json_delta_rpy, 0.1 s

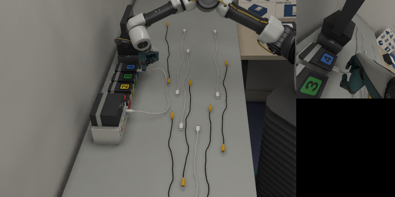R 458 -576 907, 6 6 -100, -73 -68 -9, 7, tips 18 31 106, 18 63 108, 6 44 74, -10 40 66, -22 39 60. Base. Camera 1128 632 1815, -38 -69 -62, -84 53 -8

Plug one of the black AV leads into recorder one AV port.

{"arm": {"position": {"x": -1.3, "y": 1.2, "z": 2.6}}}
